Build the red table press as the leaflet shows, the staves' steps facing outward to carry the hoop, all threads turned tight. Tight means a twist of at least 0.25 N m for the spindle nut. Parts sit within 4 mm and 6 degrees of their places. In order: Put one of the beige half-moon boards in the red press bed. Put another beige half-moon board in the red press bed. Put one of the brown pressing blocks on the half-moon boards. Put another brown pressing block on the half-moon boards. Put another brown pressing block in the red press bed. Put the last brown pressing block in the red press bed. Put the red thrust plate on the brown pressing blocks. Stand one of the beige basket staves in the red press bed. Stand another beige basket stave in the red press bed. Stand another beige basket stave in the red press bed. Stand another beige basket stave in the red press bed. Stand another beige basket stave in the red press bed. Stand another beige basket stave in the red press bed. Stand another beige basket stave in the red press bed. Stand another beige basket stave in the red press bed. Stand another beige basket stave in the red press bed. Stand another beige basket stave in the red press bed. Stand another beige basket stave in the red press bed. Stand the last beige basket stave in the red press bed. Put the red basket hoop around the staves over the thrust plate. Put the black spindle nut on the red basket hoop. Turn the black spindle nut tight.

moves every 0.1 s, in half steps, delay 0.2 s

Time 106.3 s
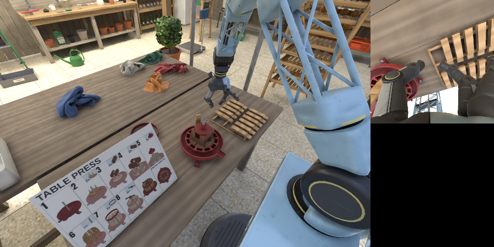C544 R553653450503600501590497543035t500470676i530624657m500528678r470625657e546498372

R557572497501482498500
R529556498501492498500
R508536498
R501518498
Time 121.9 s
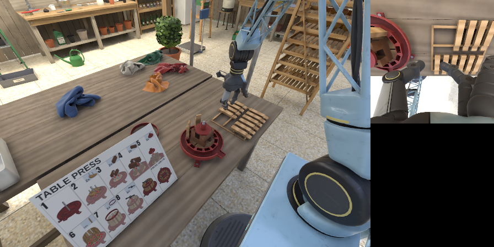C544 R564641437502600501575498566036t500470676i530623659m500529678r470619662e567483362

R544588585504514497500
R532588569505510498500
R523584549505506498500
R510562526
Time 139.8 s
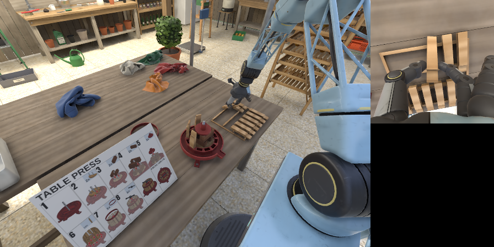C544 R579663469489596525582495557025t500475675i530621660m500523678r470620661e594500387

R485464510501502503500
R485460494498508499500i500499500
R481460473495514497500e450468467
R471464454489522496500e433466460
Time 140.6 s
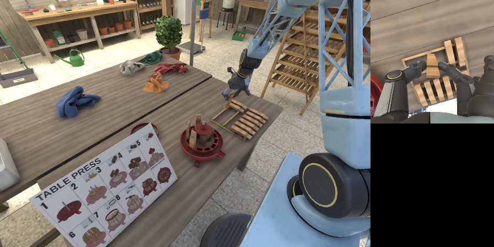C544 R569647462493597524591497541025t500475675i530620660m500523678r470618663e580488373

R456480432483546497500e434482458
R455478433485554498500e433484456
R456478432487558499500e438484456
R453476428488560500500e443482450
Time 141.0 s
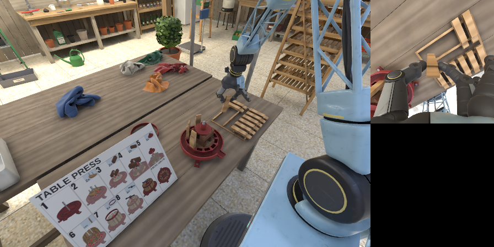C544 R560642447500599513600499509025t500475675i530621660m500523678r470618663e567484363

R447472419488566500500e450480442
R440470411490568501500e458478435
R438476406490560501500e467478436
R444486409490548501500e474482444
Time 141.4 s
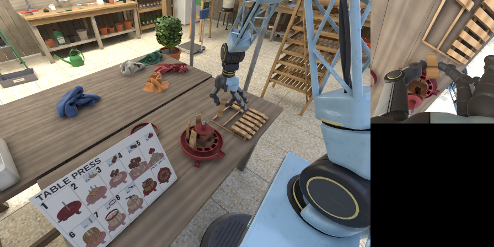C544 R549636431503600504592498462025t500475675i530621660m500523678r470618663e557479351

R457502425493534501500e479490463
R470516447496520500500e484498484
R485524473497510501500
R495524493
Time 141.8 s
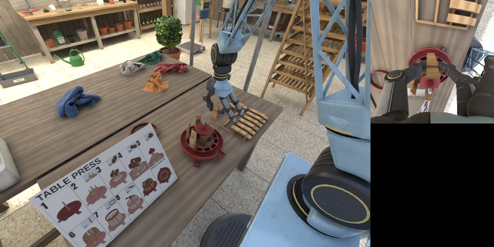C544 R539634413503600498575497434025t500475675i530621660m500523678r470618663e552476342

R500516500
R500506500
hold
hold
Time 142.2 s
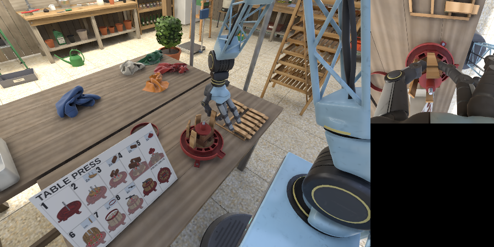C544 R537639411503600497573496432025t500475675i530621660m500523678r470618663e551478344

R500500500498500499500t500503500i500499501m500496499
Rt500505499i500497503m500492497r500502498
Rt500506499i500494505m500491497r500497502
Ri500492506m500491497r500495504
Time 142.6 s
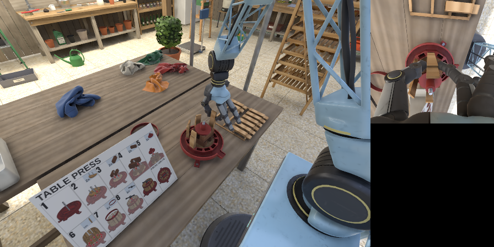C544 R537639411503600497574495432024t500475676i530620660m500522678r470618663e550478344

Ri500492506r500495503
Ri500492505r500497502
Ri500492505
R499502497503500499500i500492505r500494504
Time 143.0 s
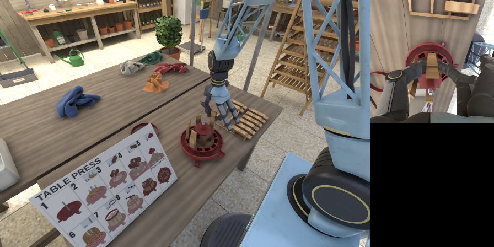C544 R537639411503600497574495432023t500476676i530612667m500522678r470610669e550478344

R497504496i500492505r500495503
R496504495504502497500i500492504
R497502498505502498500i500493503r500498501
R497502496i500494503r500497501
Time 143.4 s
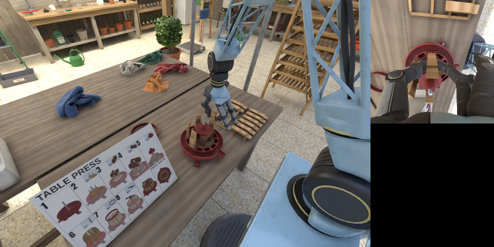C544 R537640410504600498573496432023t500476676i530601674m500522678r470605672e549478343

R499502497503500499500
R498502499r500497502
R498504499r500495502
hold
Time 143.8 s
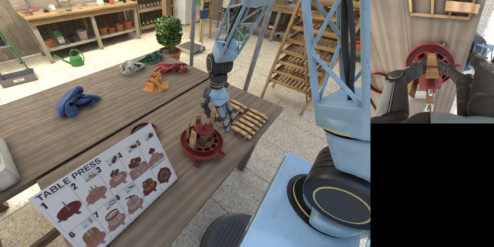C544 R537640410504600501573497432023t500476676i530595676m500522678r470602673e548478342

R500504500t500506498r500498501
R500508500r500497501
R500510500
R500514500
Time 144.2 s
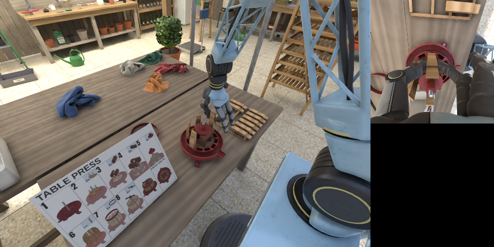C544 R536641410504600501573497432023t500476676i530595676m500522678r470598675e548478343

R501518498
R501520498
R500518500
R500514500
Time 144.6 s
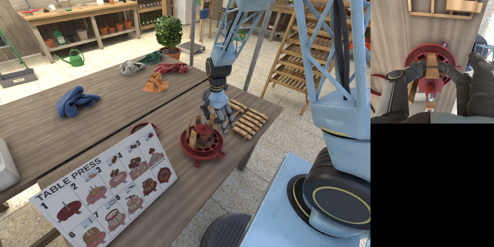C544 R536645409505600501573497432022t500476676i530595676m500522678r470594676e546480345

R500510500
hold
R500502500
hold
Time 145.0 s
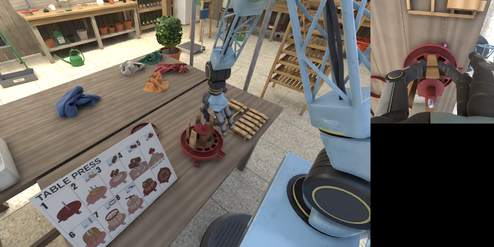C544 R536647410505600501573497432022t500476676i530595676m500522678r470594676e545481347

hold
R500500500t500504499m500494499
R500498500t500501500m500498500
Rt500499500m500500499
Rm500500499
Rt500499500m500501500
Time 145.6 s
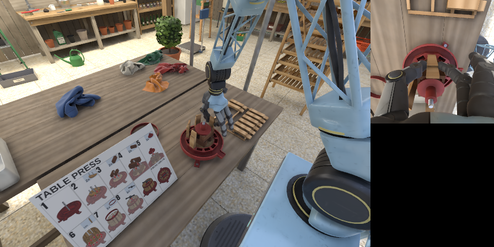C544 R536647410505600501573497432025t500475676i530595676m500523678r470594676e545481347

R500498500t500499500m500501500
R500490500t500497500m500503500
R500480500t500495500i500510495m500504500r500510495
R500464500i500517491m500504500r500519489
R500454500i500519489r500520488
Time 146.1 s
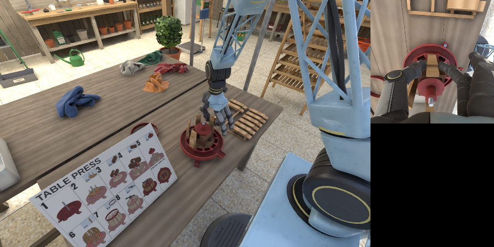C544 R536645410504600501573497432030t500472676i530597676m500526678r470596675e546480345

R500466500i500515490r500519488
Ri500511492r500513491
Ri500509493r500508494
Ri500506494r500504497
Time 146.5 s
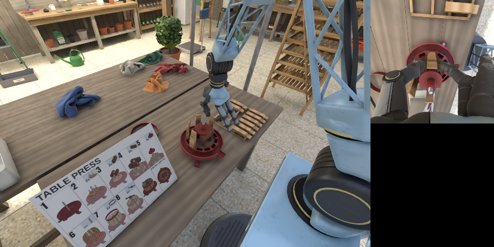C544 R536639410504600501573497432035t500469676i530619662m500528678r470622659e549477341

R503498502i500504496
R512500511500498500500
R525500528500494500500r500502498
R548502553500486500500
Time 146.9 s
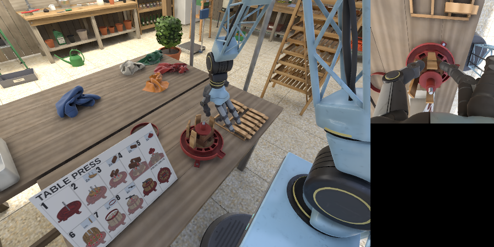C544 R537638411505600501573497432035t500469676i530624658m500528678r470623659e549477341

R566502574499480502500e536514555
R576504584497476501500e543518563
R580504591499474502500e543520566
R575508591499468502500e545524567
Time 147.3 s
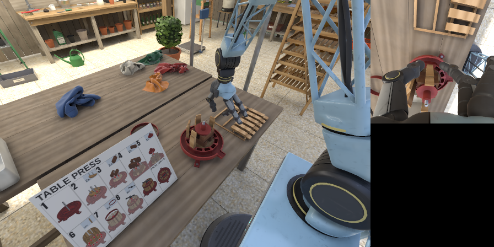C544 R551639425504600500582497443035t500469676i530624657m500528678r470623659e555480352

R573514591499462502500
R568524591499448502500
R560534589500434500500
R561540583500424500500
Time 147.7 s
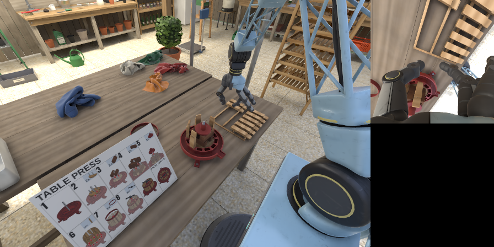C544 R566642445502600500596498471035t500469676i530624657m500528678r470623659e566487368

R568540575500420500500
R574544572501422498500
R570552576501430498500e571556565
R554564572501446498500e559562563
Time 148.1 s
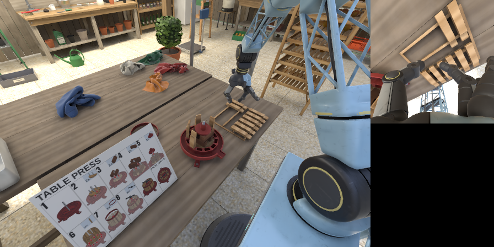C544 R581651463503600500596497529035t500469676i530624657m500528678r470623659e579498383

R537572553504464497500e536562555
R518566529504480497500
R503546511
R499528502
